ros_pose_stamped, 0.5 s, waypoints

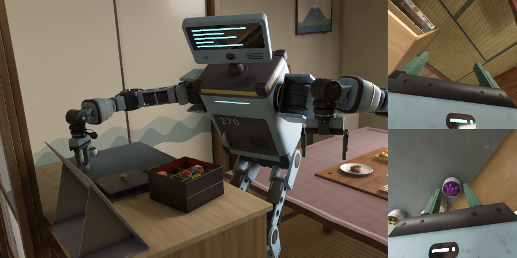R 528 -574 46, -1 0 -100, 92 40 -1, 52. L 355 446 188, 0 0 -100, -25 97 0, 110. Base. Camera 1525 824 613, -77 -59 -26, -59 80 -6
right_pose: {position: {x: 0.5284, y: -0.5739, z: 0.0464}, orientation: {x: -0.547, y: -0.837, z: 0.003, w: 0.003}}
right_gripper: {position: 0.0518}
left_pose: {position: {x: 0.3547, y: 0.4455, z: 0.1882}, orientation: {x: -0.125, y: 0.992, z: 0.002, w: 0.002}}
left_gripper: {position: 0.1100}
base: {forward: 0.0000, left: 0.0000, turn_left: 0.000}

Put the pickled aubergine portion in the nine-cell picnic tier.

right_pose: {position: {x: 0.5289, y: -0.5732, z: 0.0603}, orientation: {x: -0.547, y: -0.837, z: 0.003, w: 0.002}}
right_gripper: {position: 0.0388}
left_pose: {position: {x: 0.3548, y: 0.4457, z: 0.1882}, orientation: {x: -0.125, y: 0.992, z: 0.002, w: 0.002}}
